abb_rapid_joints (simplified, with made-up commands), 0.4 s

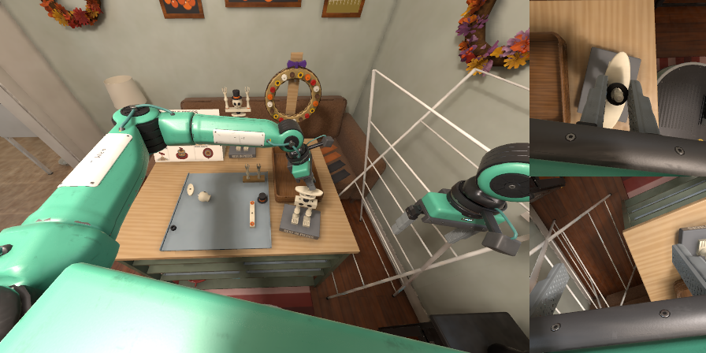R joints -23 123 18 136 107 -64 54, 389 -324 345, 0 0 -100, 0 100 0, 110. L joints 89 22 -96 99 -86 57 -15, 554 -72 281, 1 -47 -88, -100 -1 0, 22. Torso joints 729. Base. Head 11 47. Camera 134 13 746, 67 13 -73, 19 -98 0
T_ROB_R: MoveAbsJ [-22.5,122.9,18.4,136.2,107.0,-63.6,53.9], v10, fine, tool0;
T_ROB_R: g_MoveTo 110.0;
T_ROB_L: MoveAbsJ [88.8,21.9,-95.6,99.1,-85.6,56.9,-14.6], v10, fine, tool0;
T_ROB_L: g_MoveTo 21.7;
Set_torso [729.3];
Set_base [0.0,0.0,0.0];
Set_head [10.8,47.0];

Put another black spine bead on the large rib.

T_ROB_L: MoveAbsJ [87.1,21.8,-96.7,98.7,-87.3,55.6,-14.8], v60, fine, tool0;
T_ROB_L: g_MoveTo 10.1;
Set_head [10.7,47.0];
